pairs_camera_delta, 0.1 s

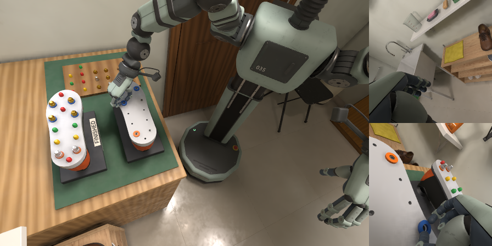R -221 -71 666, -15 52 84, -66 58 -47, 8, tips 14 24 91, 15 52 92, 6 37 55, -8 36 48. L 292 147 386, -15 51 84, 38 -76 53, 81, tips 13 10 103, 18 -89 104, 3 -89 105, -11 -90 102. Base. Camera 737, 15 -52 -84

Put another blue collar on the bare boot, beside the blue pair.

R: position x=+0 y=+1 z=+2 rotation rx=+0.0 ry=+0.0 rz=+0.0 grip=-8 thumb thumb_x=+0 thumb_y=+3 thumb_z=-2 index index_x=+1 index_y=-4 index_z=-2 middle middle_x=+0 middle_y=+0 middle_z=+0 ring ring_x=+0 ring_y=+0 ring_z=+0 | L: rotation rx=-0.1 ry=+0.0 rz=+0.0 | base forward=+0 left=+0 turn_left=+0.0
